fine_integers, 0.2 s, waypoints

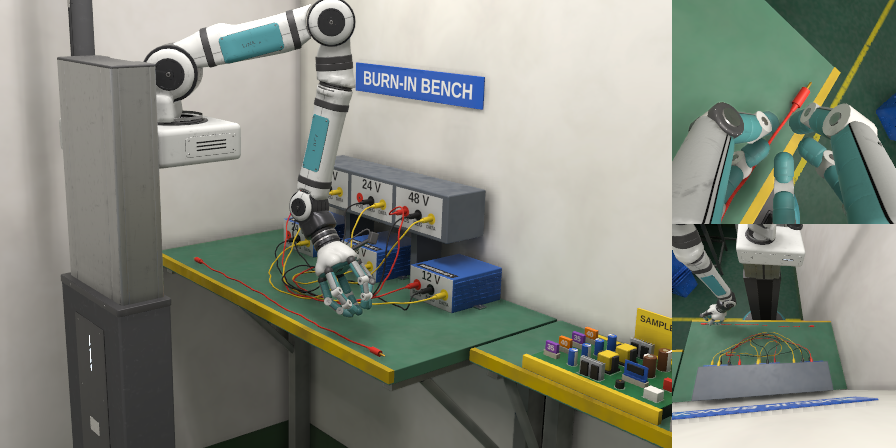R 305 -339 81, 4 -64 -77, -97 17 -20, 26, tips 0 -21 147, 20 -7 147, 12 17 147, -12 17 146, -21 -6 147. Base. Camera -895 -1759 752, 60 76 -25, 78 -62 1
30547,-33876,8111,16289,-20793,7919,2591,0,-2120,14681,2030,-676,14652,1214,1681,14665,-1246,1682,14625,-2054,-624,14687,0,0,0

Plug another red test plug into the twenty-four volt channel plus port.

30380,-34638,7830,15166,-21390,7584,2615,0,-2147,14606,2097,-683,14688,1217,1639,14716,-1246,1667,14628,-2089,-658,14616,-3,1,0
